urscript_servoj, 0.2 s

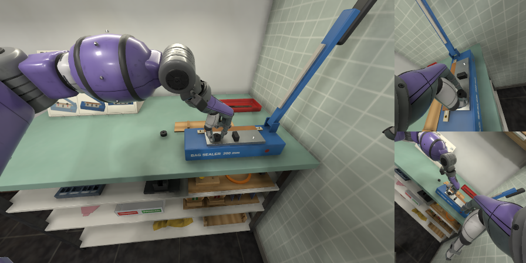R joints 64 145 13 132 -19 49 173, 338 -152 261, 0 0 -100, 80 60 0, 96, tips 15 -12 123, 21 106 124, 4 106 125, -13 107 122. L joints 143 51 -96 117 84 -59 30, 524 91 81, 0 1 -100, -77 64 1, 10, tips 16 -29 124, 15 -64 126, 6 -44 67, -10 -40 59. Torso joints 240. Base. Head 22 37. Camera 215 32 335, 74 30 -61, 37 -93 0
servoj([1.1100, 2.5327, 0.2259, 2.2972, -0.3395, 0.8497, 3.0126]) # right
rq_move(0) # right
set_thumb([0.015, -0.012, 0.123]) # right
set_index([0.021, 0.106, 0.124]) # right
set_middle([0.004, 0.106, 0.125]) # right
set_ring([-0.013, 0.107, 0.122]) # right
servoj([2.4977, 0.8951, -1.6680, 2.0471, 1.4639, -1.0318, 0.5272]) # left
rq_move(228) # left
set_thumb([0.016, -0.029, 0.124]) # left
set_index([0.015, -0.064, 0.126]) # left
set_middle([0.006, -0.044, 0.067]) # left
set_ring([-0.010, -0.040, 0.059]) # left
set_torso([0.240])
set_base([0.000, 0.000, 0.0000])
set_head([0.3804, 0.6509])

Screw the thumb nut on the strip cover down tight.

servoj([1.1092, 2.5337, 0.2270, 2.2956, -0.3392, 0.8514, 3.0123]) # right
servoj([2.3929, 0.8840, -1.5616, 1.8763, 1.8056, -1.0391, -0.1498]) # left
rq_move(255) # left
set_thumb([0.016, -0.042, 0.120]) # left
set_index([0.017, -0.051, 0.122]) # left
set_middle([0.006, -0.044, 0.065]) # left
set_ring([-0.010, -0.041, 0.058]) # left
set_base([0.000, 0.000, 0.0001])
